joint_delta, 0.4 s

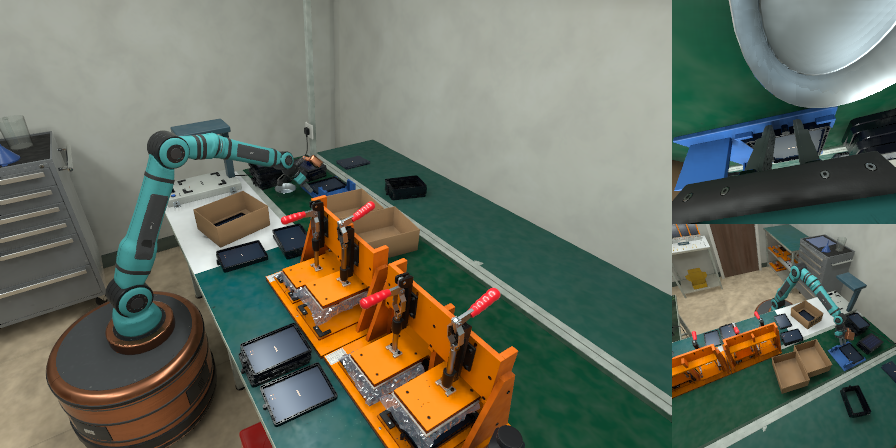R joints -15 24 92 -16 30 25, 961 204 25, 57 1 -82, -1 100 0, 27. Base. Camera 168 -1445 967, 42 73 -54, 86 -51 -1

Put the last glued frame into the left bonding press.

R501504496501501499500
